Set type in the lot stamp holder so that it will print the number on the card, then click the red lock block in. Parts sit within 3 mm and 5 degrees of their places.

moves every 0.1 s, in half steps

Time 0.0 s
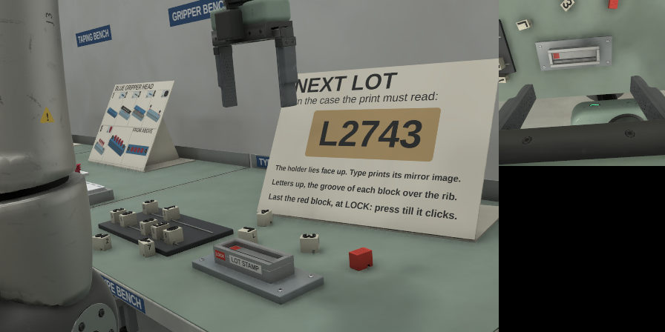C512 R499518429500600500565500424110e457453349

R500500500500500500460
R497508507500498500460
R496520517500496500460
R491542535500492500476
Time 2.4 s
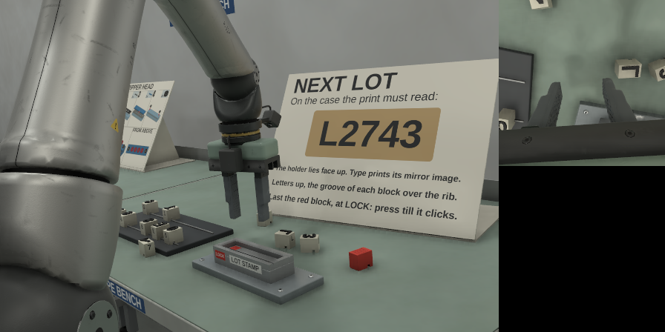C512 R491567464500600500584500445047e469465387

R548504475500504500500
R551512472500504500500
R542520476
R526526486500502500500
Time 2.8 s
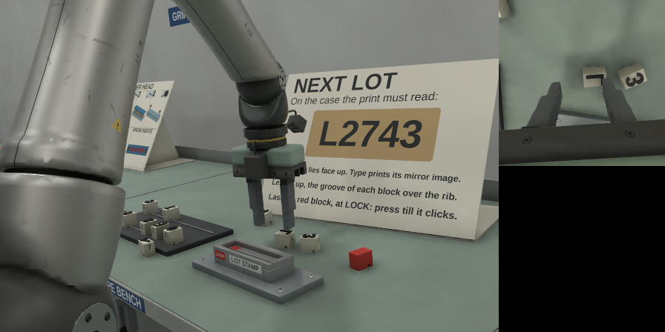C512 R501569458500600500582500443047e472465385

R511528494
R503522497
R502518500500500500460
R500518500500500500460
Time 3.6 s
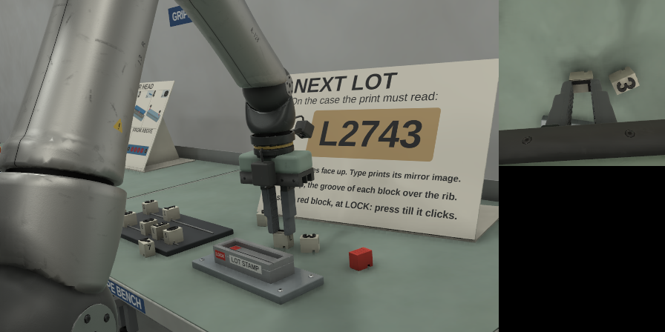C512 R504572457501600500582500442020e473466386

R491520506498498502526
hold
hold
hold
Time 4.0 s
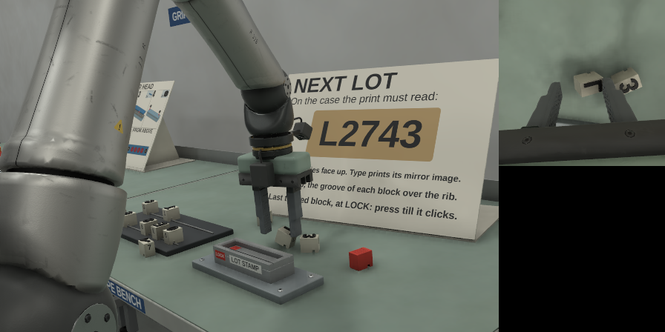C512 R503572457501600499582499443047e473466387

R493514504
R493506504
R493498504
R496484501
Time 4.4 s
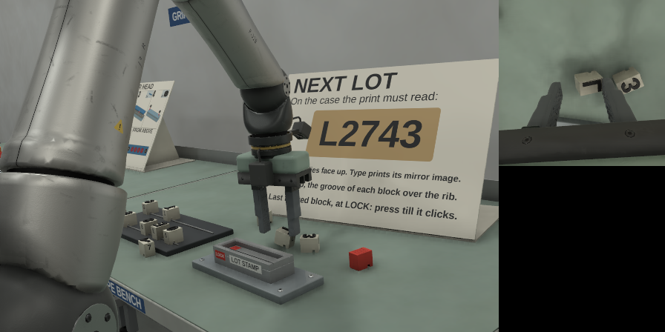C512 R503572457500600499582499443046e473466387

R502474498502500502497
R505472497502498502497
R504480499
R502490500500500500500
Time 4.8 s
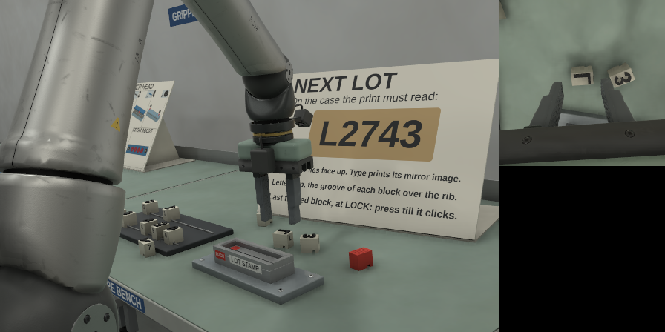C512 R504567457500600500583500444043e472464384

hold
R500500500
hold
R500502500
R500512500
R500522500500502500500
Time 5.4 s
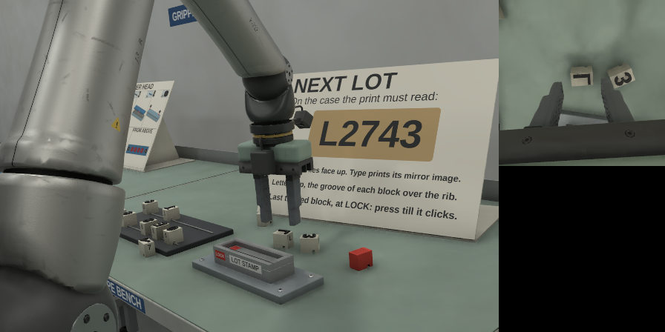C512 R504568457500600500582500443043e473465384

R500530502
R500532502500502500500
R500526500
R500516500
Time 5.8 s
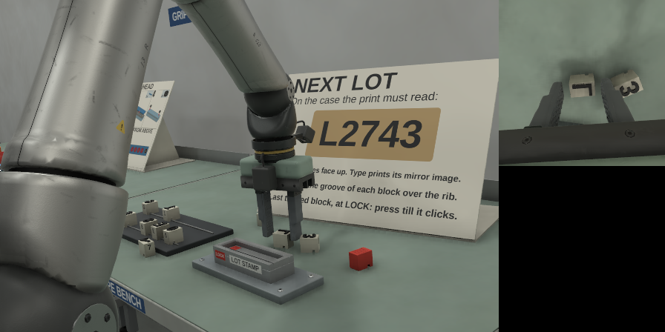C512 R504574457500600500582500442043e474466387

hold
hold
R500500500500500500460
R500500500500500500460
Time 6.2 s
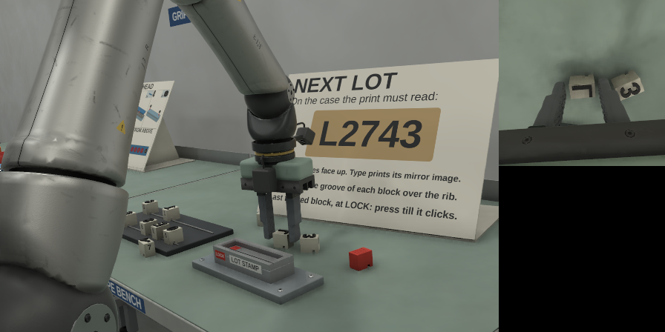C512 R504574457500600500582500442027e474467387

R500500500500500500463
hold
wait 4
R500490498500502500500
R499480496500506500500
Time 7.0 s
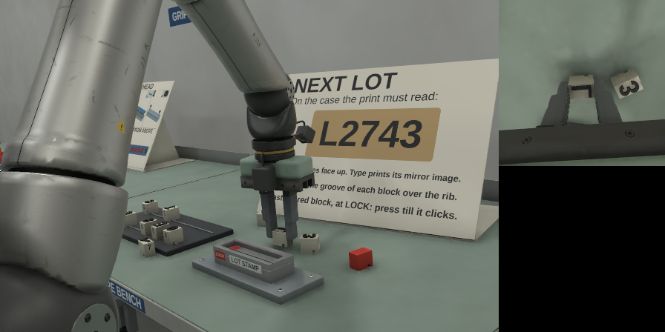C512 R504573457500600500581500441027e474466387

R497470486500522500500
R496464472500542500500
R492462457500564500500
R491468443500582500500
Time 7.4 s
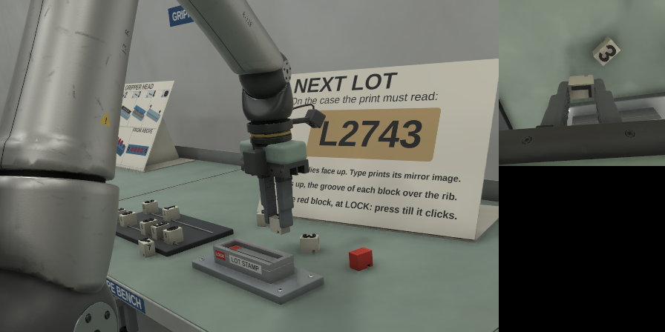C512 R503565449500600500553500415027e469462380

R491474439498590500500
R490476437498594500500
R490478437500596500500
R490478437500596500500
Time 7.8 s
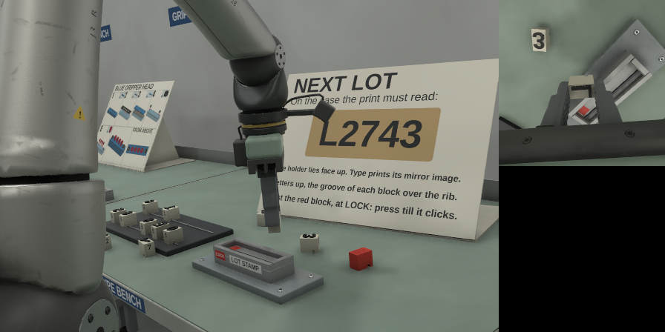C512 R500560435500600500484501401027e463457368

R490482437500594500500
R491486441500588500500
R493494450500574500500
R496502464498554502500
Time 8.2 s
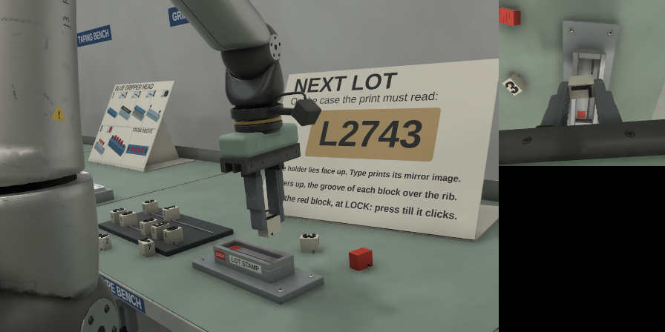C512 R499558424500600500430501429027e460454356

R498504480498532500500
R498506492500514500500
hold
hold
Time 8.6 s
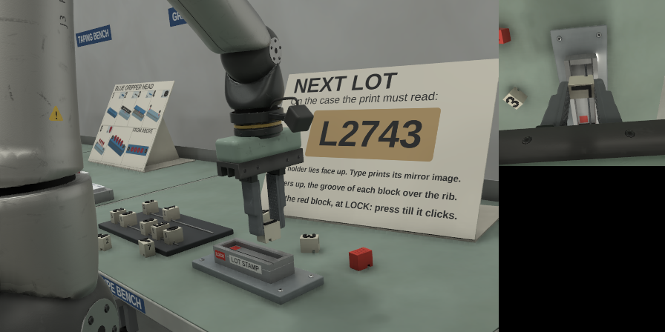C512 R498559422500600500423500436027e459454354

R500500500
hold
R500502500
R500510500
R500522500
R500530500
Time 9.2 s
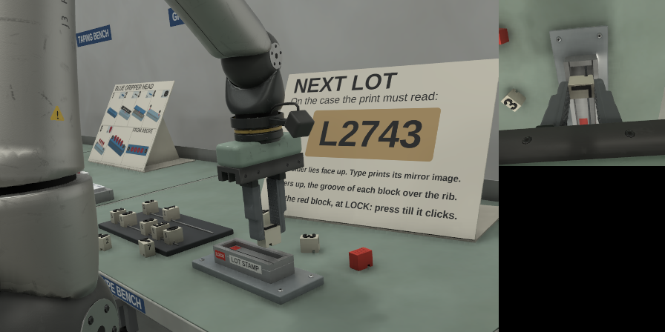C512 R498561422500600500423500436027e460454356

R500530500
R502524498
R503518495
R503510495
